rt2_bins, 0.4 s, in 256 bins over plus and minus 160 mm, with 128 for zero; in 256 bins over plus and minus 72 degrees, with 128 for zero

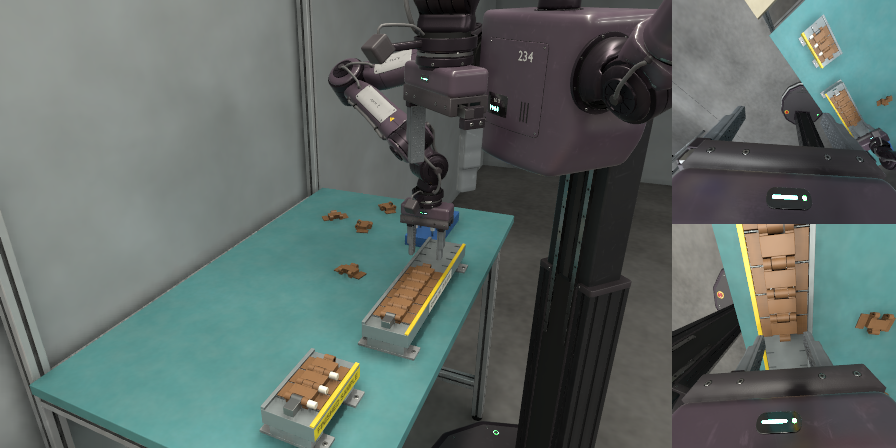R 212 -155 119, 0 0 -100, 69 -73 0, 55. L 438 266 481, 0 0 -100, 0 -100 0, 110. Base. Camera 764 811 684, -30 -86 -41, -94 34 -3

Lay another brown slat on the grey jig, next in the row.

0 128 129 128 128 128 128 127 128 129 128 128 128 128 0 99 105 116
